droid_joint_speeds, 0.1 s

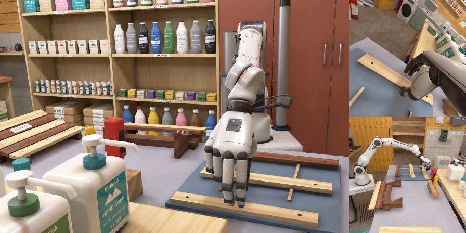R joints 13 31 76 -21 41 5, 800 -178 60, 1 -1 -100, 92 -39 1, 52, tips 21 29 176, 34 103 178, 9 103 178, -14 57 94, -30 55 84. Torso joints 336. Base. Camera 1628 -312 483, -96 -2 -26, -1 100 -4

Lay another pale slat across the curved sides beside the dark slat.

[-0.01, 0.03, 0.04, 0.00, -0.08, 0.05, 0.61, 0.000, 0.000, 0.000, 0.000, 0.000, 0.000, 0.000, 0.000, 0.000, 0.000, 0.000, 0.000, 0.000, 0.000, 0.000, -0.001, 0.000, 0.000, 0.00]
